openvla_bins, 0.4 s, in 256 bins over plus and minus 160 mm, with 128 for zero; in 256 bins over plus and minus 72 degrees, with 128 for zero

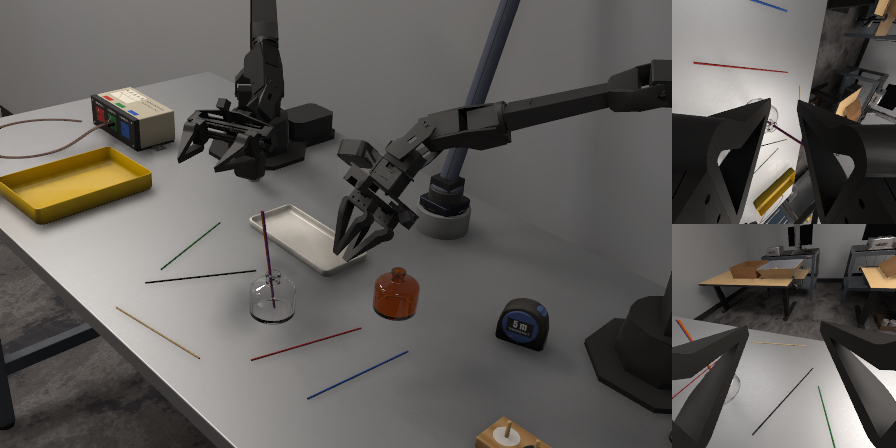R -206 -94 1227, -44 62 -65, -89 -23 38, 66. L 11 35 1124, -61 79 4, -52 -37 -77, 24. Camera 729, 6 -87 -49

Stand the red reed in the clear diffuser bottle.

126 125 129 128 128 128 252 118 152 131 176 78 103 94
